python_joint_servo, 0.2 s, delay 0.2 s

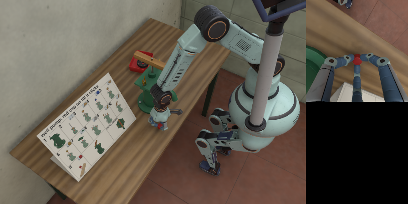R joints -50 38 108 -16 29 -27, 275 369 756, 0 -1 -100, 0 100 -1, 20, tips 0 -16 146, 15 9 146, -17 10 146. Torso joints 210. Base. Camera -79 982 1897, 32 -50 -80, -84 -54 0
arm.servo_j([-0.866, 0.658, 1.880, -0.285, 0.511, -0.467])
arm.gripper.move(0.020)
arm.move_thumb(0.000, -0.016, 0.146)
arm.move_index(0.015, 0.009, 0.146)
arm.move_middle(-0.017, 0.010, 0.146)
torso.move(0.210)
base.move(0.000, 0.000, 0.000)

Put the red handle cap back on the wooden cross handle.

arm.servo_j([-0.876, 0.507, 1.822, -0.211, 0.717, -0.546])
arm.gripper.move(0.005)
arm.move_thumb(0.000, -0.002, 0.140)
arm.move_index(-0.001, 0.001, 0.137)
arm.move_middle(0.000, -0.002, 0.137)
